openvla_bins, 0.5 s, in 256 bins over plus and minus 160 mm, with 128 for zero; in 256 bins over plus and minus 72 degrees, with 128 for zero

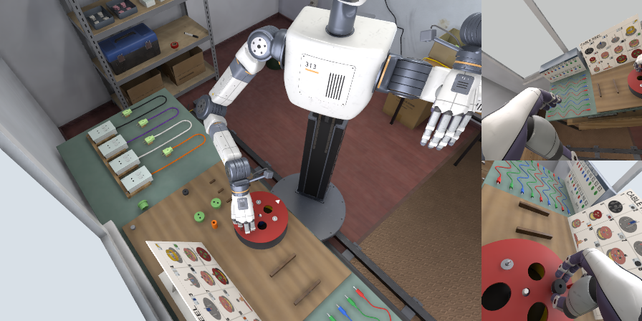R 29 223 1159, 7 58 81, 11 81 -58, 27, tips 14 27 124, 24 69 126, 6 68 125, -10 40 63, -21 39 57. L 463 -87 775, 7 58 81, 46 -74 49, 96, tips 15 12 123, 21 -106 124, 4 -106 125, -13 -107 122, -28 -104 102. Base. Camera 1177, -7 -58 -81

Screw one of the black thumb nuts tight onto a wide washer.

128 128 128 122 73 52 78 129 126 128 128 128 128 128 129 128 128 128 130 128 128 130 128 128 128 128 128 128 255 128 128 128 128 128 128 128 128 128 128 128 128 128 128 128 128 128 128
